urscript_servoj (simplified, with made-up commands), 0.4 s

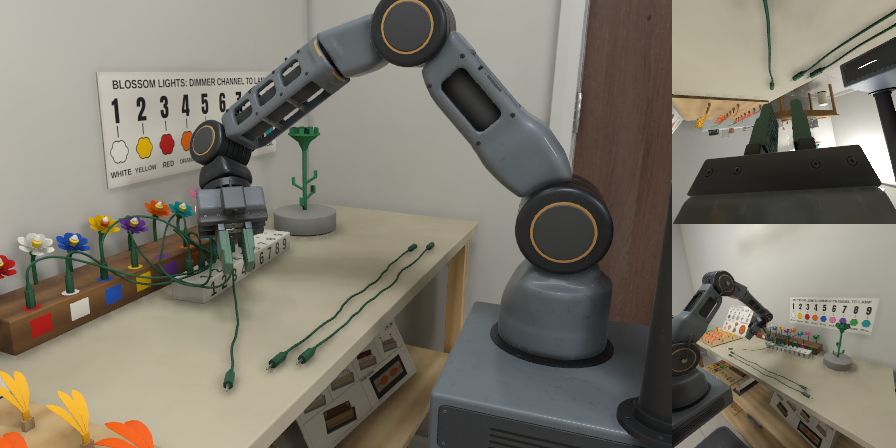R joints -3 33 92 31 83 40, 474 120 107, -43 50 -75, -75 -66 0, 19. Torso joints 391. Base. Camera 51 790 366, 37 -89 -25, -92 -38 0
servoj([-0.0547, 0.5823, 1.6140, 0.5493, 1.4569, 0.6994])
rq_move(202)
set_torso([0.391])
set_base([0.000, 0.000, 0.0000])

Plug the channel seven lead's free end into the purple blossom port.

servoj([-0.0970, 0.6642, 1.7978, 0.9615, 1.3820, 0.6388])
